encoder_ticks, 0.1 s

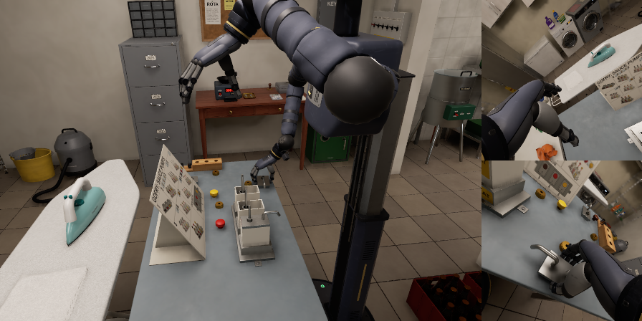R joints -20 66 -58 104 -45 -39 118, 215 -359 19, 0 0 -100, 100 -6 0, 52, tips 16 14 124, 21 81 125, 4 81 125, -13 80 122, -27 80 109. L joints 111 60 -73 126 85 -97 64, 442 218 611, 0 0 -100, -100 0 0, 96, tips 15 12 123, 21 -106 124, 4 -106 125, -13 -107 122, -28 -104 102. Torso joints 935. Base. Camera 450 927 807, -9 -88 -46, -99 11 -2
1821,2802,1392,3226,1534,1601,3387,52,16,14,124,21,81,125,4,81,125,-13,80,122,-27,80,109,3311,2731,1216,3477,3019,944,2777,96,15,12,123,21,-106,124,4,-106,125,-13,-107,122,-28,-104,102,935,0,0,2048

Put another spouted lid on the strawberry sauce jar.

1818,2809,1392,3238,1539,1595,3384,37,16,43,118,21,65,123,4,69,123,-13,76,121,-27,76,109,3311,2732,1216,3477,3019,944,2777,96,15,12,123,21,-106,124,4,-106,125,-13,-107,122,-28,-104,102,935,0,0,2048
